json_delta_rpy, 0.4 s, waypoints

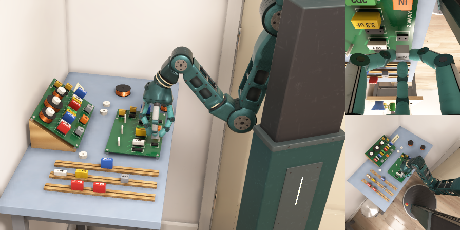R 162 317 68, -34 16 -93, -78 -59 19, 17, tips 0 -20 152, 17 10 151, -9 5 148. Base. Camera -1089 795 949, 79 -33 -52, -35 -93 7

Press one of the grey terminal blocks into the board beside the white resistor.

{"arm": {"position": {"x": 0.5, "y": -0.9, "z": -13.6}, "rotation": {"roll": -0.2, "pitch": -0.2, "yaw": 0.0}, "grip": 0.01, "thumb": {"thumb_x": 0.0, "thumb_y": 6.3, "thumb_z": -3.0}, "index": {"index_x": -6.0, "index_y": -5.0, "index_z": -3.0}, "middle": {"middle_x": 0.5, "middle_y": 0.2, "middle_z": -0.2}}}
